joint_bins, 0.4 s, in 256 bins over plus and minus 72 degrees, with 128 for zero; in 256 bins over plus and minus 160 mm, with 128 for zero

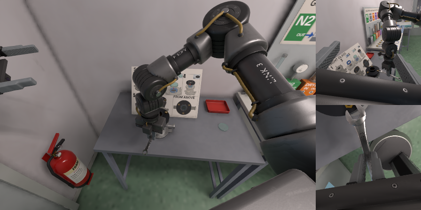R joints 111 13 -120 116 -59 8 50, 447 -113 141, 0 -1 -100, -64 -77 1, 12. L joints 65 41 -23 92 -63 41 -131, 554 181 476, 0 -100 4, -94 -1 -34, 110. Torso joints 755. Base. Camera 128 -28 636, 69 -25 -68, -34 -94 0

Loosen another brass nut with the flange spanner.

128 129 128 127 128 128 127 0 128 128 128 128 128 128 128 255 128 128 128 128
